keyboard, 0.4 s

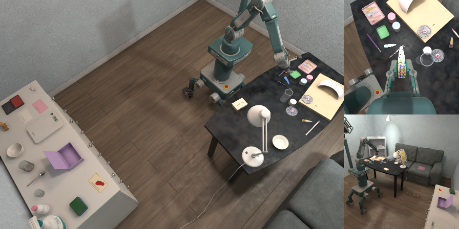R 763 1249 1001, 60 79 7, 14 -2 -99, 16. Base. Camera 2202, -4 88 47, 100 5 0

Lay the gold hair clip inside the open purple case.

> d2 w2 x10 B -2 -13 -1.5
